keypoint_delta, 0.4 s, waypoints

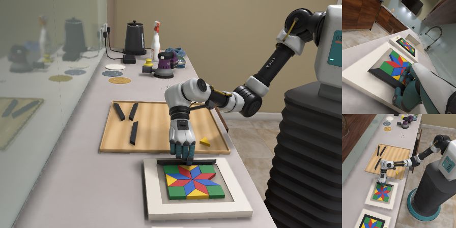R 80 523 864, 4 98 -18, 11 -19 -98, 7, tips 18 31 107, 18 61 108, 6 45 63, -10 43 56, -22 42 51. Base. Camera 548, 2 38 92, 100 -6 0

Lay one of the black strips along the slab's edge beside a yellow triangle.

R500500498501499494499501507t500505497i501493497m500500500r500500500l501499501 B500500500
